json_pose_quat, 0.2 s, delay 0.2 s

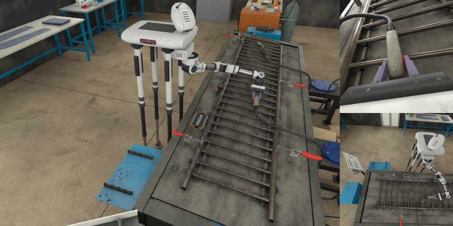R 803 190 29, 2 -79 -61, -99 -9 8, 42. Base. Camera 802 -1868 1248, -30 76 -58, 93 36 -1
{"arm": {"position": [0.803, 0.190, 0.029], "rotation": [0.323, 0.674, -0.592, 0.301], "gripper": 0.042}, "base": [0.000, 0.000, 0.000]}

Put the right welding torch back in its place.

{"arm": {"position": [0.801, 0.190, 0.022], "rotation": [0.332, 0.676, -0.591, 0.290], "gripper": 0.058}}
